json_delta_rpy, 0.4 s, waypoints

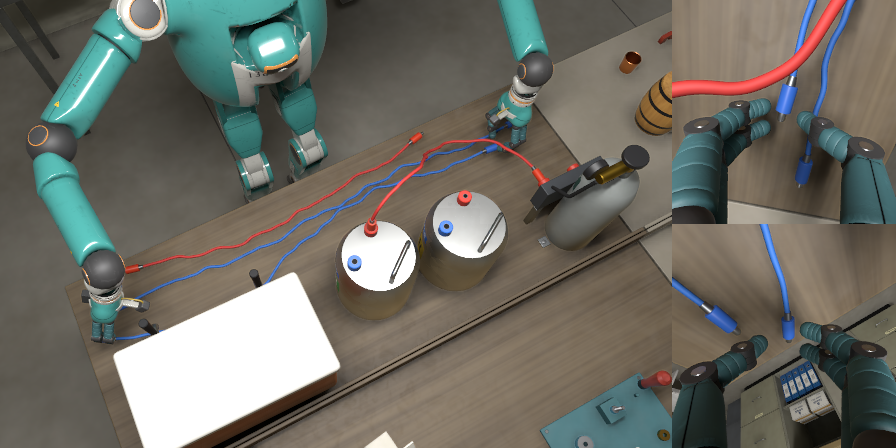R 515 -570 906, 7 -33 -94, 86 -46 22, 30, tips 0 -24 145, 12 23 147, -12 23 146. L 492 435 881, 8 -16 -98, -99 -14 -6, 24, tips 0 21 145, 12 -20 146, -12 -20 146. Base. Camera 1000 -267 2164, -35 17 -92, 45 89 0

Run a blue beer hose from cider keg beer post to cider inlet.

{"right": {"position": {"x": 0.0, "y": -0.1, "z": 0.1}, "thumb": {"thumb_x": 0.0, "thumb_y": -0.1, "thumb_z": 0.0}, "index": {"index_x": 0.0, "index_y": 1.0, "index_z": 0.2}, "middle": {"middle_x": 0.0, "middle_y": 0.2, "middle_z": 0.3}}, "left": {"position": {"x": -3.4, "y": -4.6, "z": -21.9}, "rotation": {"roll": 1.1, "pitch": 0.3, "yaw": 0.4}, "grip": 0.10, "thumb": {"thumb_x": 0.0, "thumb_y": -3.9, "thumb_z": -0.7}, "index": {"index_x": 0.0, "index_y": 2.9, "index_z": -0.6}, "middle": {"middle_x": 0.0, "middle_y": 3.0, "middle_z": -0.4}}}
